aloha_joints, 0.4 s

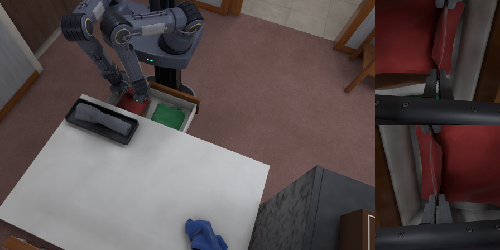R joints -20 80 -11 116 -13 1 -57, 261 -72 712, -23 7 -97, 97 -1 -23, 4. L joints -37 85 -21 113 -102 -15 43, 264 44 712, -23 -7 -97, -97 1 23, 4. Torso joints 591. Base. Camera 961 503 1940, -45 -13 -88, -36 93 5
[-0.641, 1.482, -0.365, 1.972, -1.778, -0.254, 0.746, 0.03, -0.349, 1.403, -0.191, 2.020, -0.232, 0.023, -0.987, 0.04, 0.591, 0.000, 0.000, 0.000]

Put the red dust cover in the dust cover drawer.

[-0.644, 1.533, -0.380, 1.930, -1.804, -0.293, 0.784, 0.05, -0.318, 1.444, -0.181, 1.978, -0.242, 0.045, -0.994, 0.00, 0.591, 0.000, 0.000, 0.000]
